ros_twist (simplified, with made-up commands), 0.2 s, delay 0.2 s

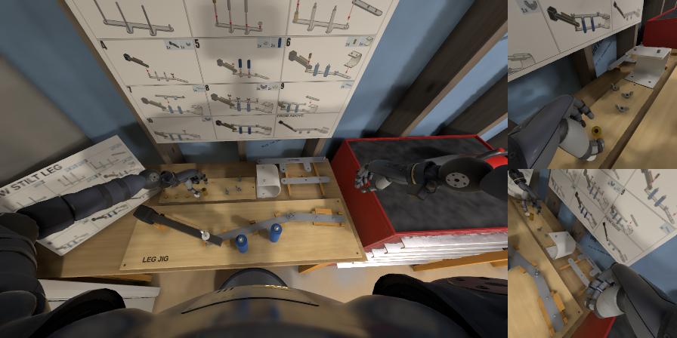R 385 -363 251, -1 9 -100, 90 43 3, 3, tips 15 38 125, 21 56 125, 4 56 125, -13 57 122, -28 58 109. L 521 214 59, -15 -39 -91, -90 43 -4, 26, tips 15 -19 124, 15 -75 125, 7 -44 74, -10 -40 66, -22 -39 59. Base. Camera 123 -3 723, 59 -3 -80, -4 -100 0

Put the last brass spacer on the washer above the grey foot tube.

right_twist: {linear: {x: 0.000, y: 0.000, z: 0.000}, angular: {x: 0.00, y: 0.00, z: 0.00}}
right_gripper: {position: 0.003}
right_thumb: {thumb_x: 0.000, thumb_y: 0.000, thumb_z: 0.000}
right_index: {index_x: 0.000, index_y: 0.000, index_z: 0.000}
right_middle: {middle_x: 0.000, middle_y: 0.000, middle_z: 0.000}
right_ring: {ring_x: 0.000, ring_y: 0.000, ring_z: 0.000}
right_little: {little_x: 0.000, little_y: 0.000, little_z: 0.000}
left_twist: {linear: {x: 0.002, y: 0.000, z: -0.040}, angular: {x: 0.04, y: 0.01, z: 0.00}}
left_gripper: {position: 0.021}
left_thumb: {thumb_x: 0.000, thumb_y: -0.004, thumb_z: 0.003}
left_index: {index_x: 0.003, index_y: 0.007, index_z: 0.005}
left_middle: {middle_x: 0.004, middle_y: 0.000, middle_z: 0.003}
left_ring: {ring_x: 0.000, ring_y: -0.004, ring_z: 0.003}
left_little: {little_x: 0.000, little_y: 0.000, little_z: 0.000}
cmd_vel: {linear: {x: 0.000, y: 0.000}, angular: {z: 0.00}}
